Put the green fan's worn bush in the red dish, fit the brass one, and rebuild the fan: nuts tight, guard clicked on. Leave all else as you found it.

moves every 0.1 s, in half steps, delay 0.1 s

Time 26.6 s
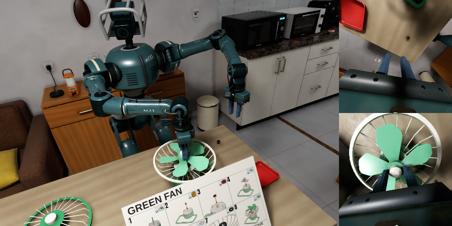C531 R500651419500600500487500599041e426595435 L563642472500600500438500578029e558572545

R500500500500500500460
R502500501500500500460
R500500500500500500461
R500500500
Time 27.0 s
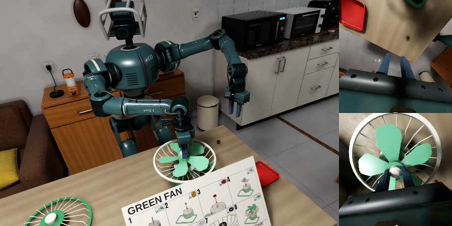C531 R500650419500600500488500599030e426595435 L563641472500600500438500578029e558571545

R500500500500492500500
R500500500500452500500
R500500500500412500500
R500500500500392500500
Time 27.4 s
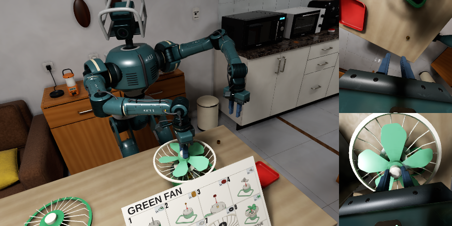C531 R500650419500600500465500594030e426595435 L563641472500600500438500578029e558571545

R500500500498388499500e500496500 Le500502500
R500500500498388499500
R500500500498388499500
R500500500498388499500
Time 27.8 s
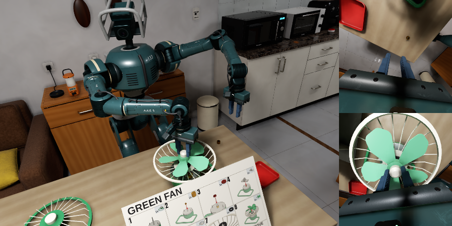C531 R500650419500600501407500537030e427596435 L563642472500600500438500579029e558572545

R500500500498388499500e498498499
R500500500498388499500
R500500500498388499500
R500500500500388500500e498500499
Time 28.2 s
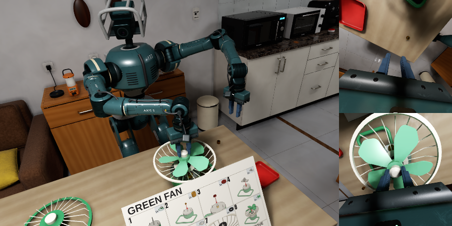C531 R500650419500600500410500456030e427596435 L563641472500600500438500578029e558571545

R500500500500388500500
R500500500501390498500
R500500500501390498500e500498500 Le499500502
R500500500500388500500
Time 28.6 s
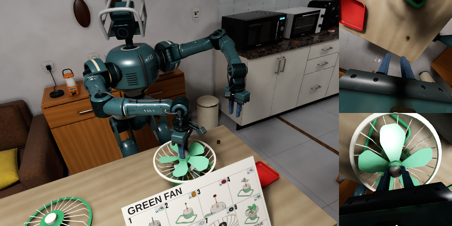C531 R500650419500600500482500402030e427596435 L563641472500600500438500578029e558571545

R500500500500388500500
R500500500501388498500
R500500500500388500500e498498499
R500500500500388500500
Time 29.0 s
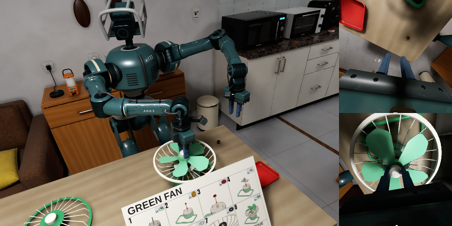C531 R500650419500600500552500415030e426596435 L563641472500600500438500578029e558572545

R500500500500388500500
R500500500500388500500e498498499
R500500500500388500500
R500500500500390500500
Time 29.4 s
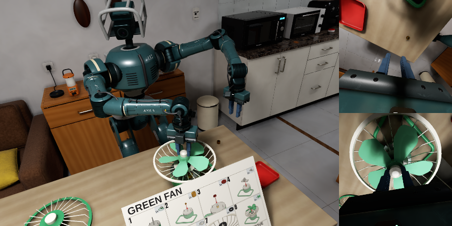C531 R500650419500600500598500482030e427596435 L563641472500600500438500578029e558571545

R500500500500390500500e498500499
R500502500498388499500
R500502500500394500500
R500502500500434500500
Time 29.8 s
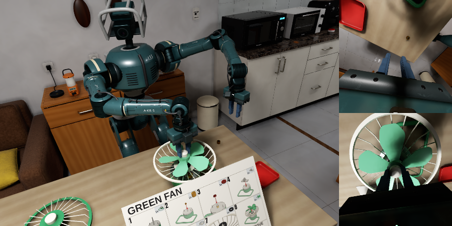C531 R500650419500600500580500560030e427596435 L563642472500600500438500579029e558571545

hold
hold
hold
R500502500500544500510e498494499
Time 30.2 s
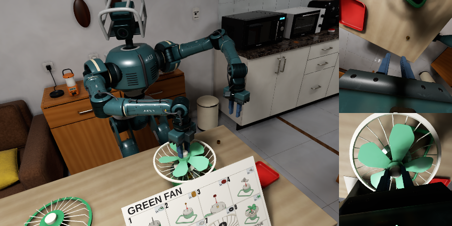C531 R500650419500600500567500574030e427596436 L563641472500600500438500578029e558571545

R500502500500588500500
R501500498500606500500
R500500500501608498500e498498499 Le499500502
R500498500500608500500
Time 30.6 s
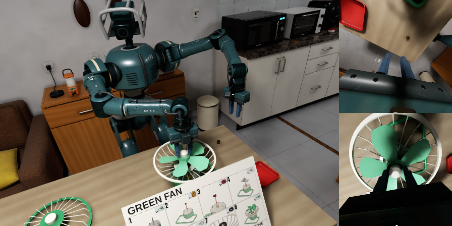C531 R500651419500600500599500511040e426596435 L563642472500600500438500578029e558571545

R500498500500608500500
R502500501500608500500
R500502500500608500500e498498499
R500500500500608500500
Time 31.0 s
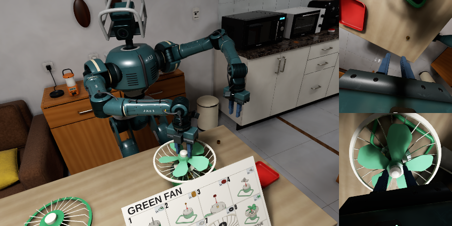C531 R500650419500600500583500444040e426596435 L563641472500600500438500578029e558571545

R500498500500608500500
R500500500502608501500e503500500
R500500500502606501500
R500500500500606500500
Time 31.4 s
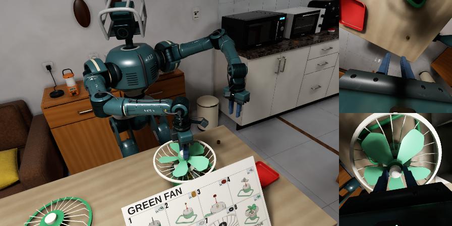C531 R500650419500600500507500400040e427596436 L563642472500600500438500578029e558571544

R500500500500608500500e497498498
R498500499500608500500
R500500500500608500500
R500502500500608500500e498498499
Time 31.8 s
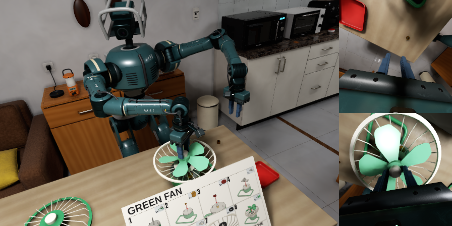C531 R500650419500600500441500419040e427596435 L563641472500600500438500578029e558571544

R500500500500608500500
R500498500501606498500
R500500500501606498500e500498500 Le498500499
R500500500500608500500
